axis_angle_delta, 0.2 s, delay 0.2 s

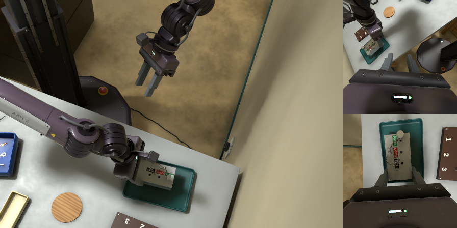R 509 20 857, 27 26 -93, 68 -73 -1, 60. L 341 132 988, 21 -58 -79, -96 3 -27, 40. Base. Camera 757 -169 1898, -30 31 -90, 56 82 10

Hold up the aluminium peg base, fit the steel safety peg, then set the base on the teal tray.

right position: 0.2 -0.4 -1.8; rotation: 0.67 -0.74 0.08 0.5; gripper: 5.0
left position: 0.0 0.0 0.0
base: 0.0 0.0 0.0
